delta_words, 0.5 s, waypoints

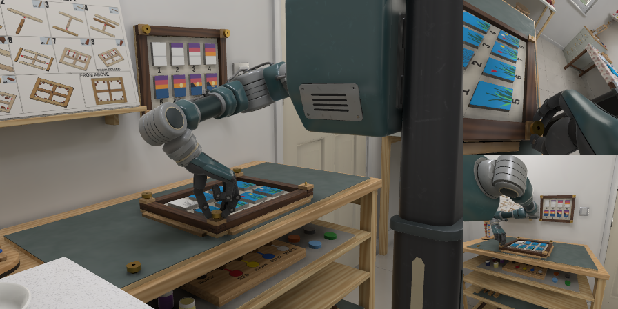R -45 292 874, 0 100 0, 94 0 35, 18, tips 15 30 124, 24 63 126, 6 63 125, -10 40 63, -21 39 57. Base. Camera 357, -1 19 98, 100 4 0

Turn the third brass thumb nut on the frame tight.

R right 1 cw 50 close 14t502512497i499492498m500494498r500500496l500501496 B500500500
